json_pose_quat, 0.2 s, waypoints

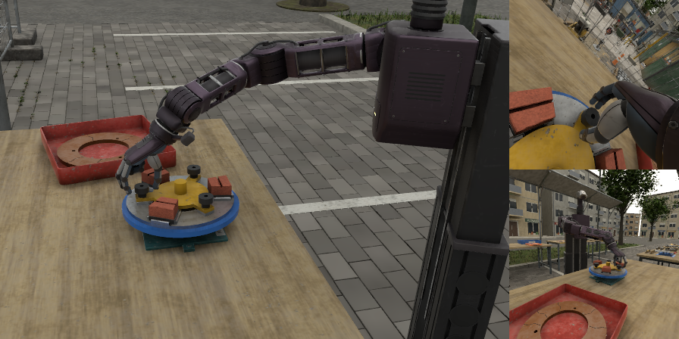R 603 112 110, 0 0 -100, 88 48 0, 46, tips 11 10 104, 21 68 105, 5 68 105, -9 34 53, -18 33 48. Base. Camera 200 1108 651, 14 -90 -42, -98 -17 4
{"arm": {"position": [0.603, 0.112, 0.110], "rotation": [0.001, 0.511, 0.859, 0.001], "gripper": 0.046, "thumb": [0.011, 0.010, 0.104], "index": [0.021, 0.068, 0.105], "middle": [0.005, 0.068, 0.105], "ring": [-0.009, 0.034, 0.053], "little": [-0.018, 0.033, 0.048]}, "base": [0.000, 0.000, 0.000]}

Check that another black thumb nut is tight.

{"arm": {"position": [0.600, 0.107, 0.127], "rotation": [0.000, 0.494, 0.869, 0.001], "gripper": 0.044, "thumb": [0.012, 0.011, 0.104], "index": [0.020, 0.068, 0.105], "ring": [-0.009, 0.034, 0.055], "little": [-0.018, 0.034, 0.049]}}
